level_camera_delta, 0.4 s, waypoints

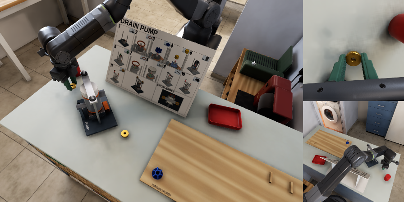R -304 607 516, 1 100 0, 30 0 95, 28. Base. Camera 646, 7 80 59, 100 -9 0

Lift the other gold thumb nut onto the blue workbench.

R500521500500500500515 B500500500
